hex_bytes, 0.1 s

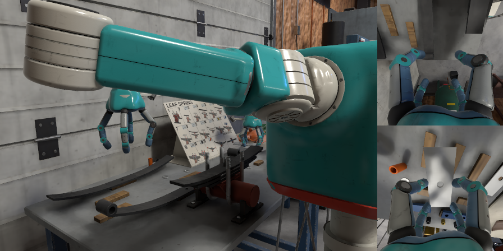R 269 303 1231, -1 100 0, 92 0 39, 62, tips 0 -38 123, 38 0 123, 0 38 123, -38 0 123. L -143 150 645, 1 100 0, 99 -1 10, 76, tips 0 45 123, 45 0 123, 0 -45 123, -45 0 123. Base. Camera 381, 0 17 98, 100 3 0

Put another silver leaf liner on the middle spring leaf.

71E6FC77C7FC809705A02800800800800800800800800800800800800800800800800800800656800800800800800800800800800800800800800800800
